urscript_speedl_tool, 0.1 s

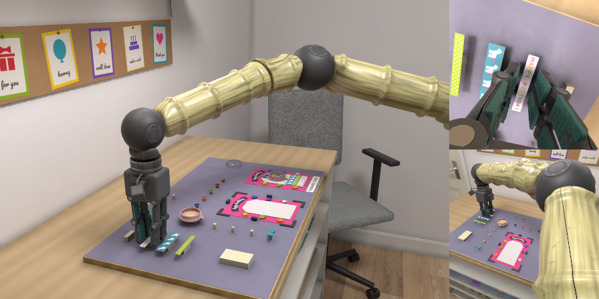R -163 453 802, 0 100 0, -93 0 37, 23. Camera 498, 0 31 95, 100 1 0

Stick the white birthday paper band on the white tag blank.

speedl(in_tool([0.000, 0.000, 0.000, 0.00, 0.00, 0.00]), a=5)
rq_move(233)
